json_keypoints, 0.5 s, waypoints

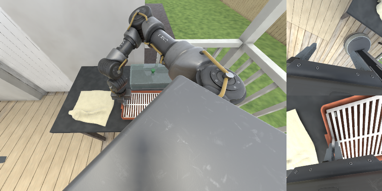R 399 -188 50, 1 1 -100, -74 -68 -1, 5. L 500 360 200, 0 0 -100, -52 -86 0, 110. Base. Camera 98 -50 616, 36 -39 -84, -73 -68 0
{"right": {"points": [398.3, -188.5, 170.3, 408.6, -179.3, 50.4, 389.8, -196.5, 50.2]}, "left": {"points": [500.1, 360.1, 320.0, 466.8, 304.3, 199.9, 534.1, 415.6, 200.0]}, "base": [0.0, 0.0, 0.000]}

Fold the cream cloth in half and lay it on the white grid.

{"right": {"points": [398.5, -188.8, 173.1, 416.2, -172.6, 53.2, 382.0, -204.0, 52.9]}, "left": {"points": [499.9, 359.7, 320.2, 466.7, 303.9, 200.1, 534.0, 415.2, 200.2]}}
